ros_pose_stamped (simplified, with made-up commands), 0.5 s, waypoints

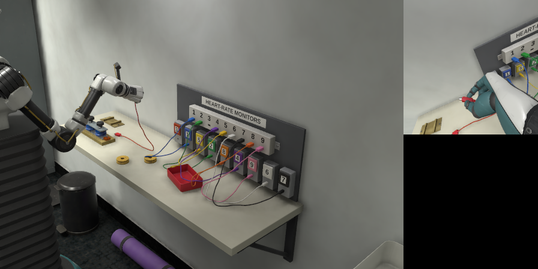R 590 -142 1152, 36 77 -54, 88 -47 -9, 0, tips 15 36 123, 16 56 125, 7 45 62, -10 43 56, -22 42 51. Base. Camera -497 -1840 1829, 61 68 -41, 74 -67 1
pose: {position: {x: 0.5901, y: -0.1423, z: 1.1516}, orientation: {x: -0.764, y: -0.430, z: -0.391, w: 0.282}}
gripper: {position: 0.0000}
thumb: {thumb_x: 0.0147, thumb_y: 0.0361, thumb_z: 0.1234}
index: {index_x: 0.0161, index_y: 0.0562, index_z: 0.1248}
middle: {middle_x: 0.0069, middle_y: 0.0451, middle_z: 0.0624}
ring: {ring_x: -0.0103, ring_y: 0.0429, ring_z: 0.0561}
little: {little_x: -0.0219, little_y: 0.0418, little_z: 0.0510}
base: {forward: 0.0000, left: 0.0000, turn_left: 0.000}

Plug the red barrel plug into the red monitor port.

pose: {position: {x: 0.5895, y: -0.1828, z: 1.0320}, orientation: {x: -0.843, y: -0.419, z: -0.289, w: 0.173}}
thumb: {thumb_x: 0.0198, thumb_y: 0.0661, thumb_z: 0.1094}
index: {index_x: 0.0220, index_y: 0.0287, index_z: 0.1102}
middle: {middle_x: 0.0068, middle_y: 0.0451, middle_z: 0.0622}
ring: {ring_x: -0.0105, ring_y: 0.0431, ring_z: 0.0560}
little: {little_x: -0.0215, little_y: 0.0418, little_z: 0.0509}
